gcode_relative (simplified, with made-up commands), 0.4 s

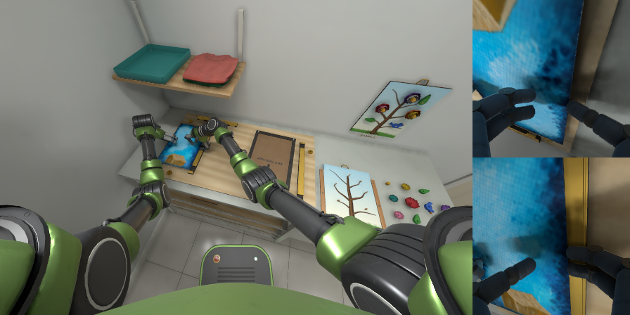R 674 228 832, 8 32 -94, -24 -91 -33, 36, tips 0 -27 130, 12 26 131, -12 26 131. L 714 378 832, 25 -42 -87, 37 87 -32, 37, tips 0 27 130, 12 -26 130, -12 -26 130. Base. Head 0 55. Camera 108 2 1538, 57 0 -82, 0 -100 0

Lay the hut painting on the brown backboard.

T1 G91 G1 X-0.2 Y-1.9 Z14.1 A0.0 B0.0 C0.0 S35.7
T2 G91 G1 X-1.6 Y-5.1 Z14.3 A0.0 B0.0 C0.0 S36.4
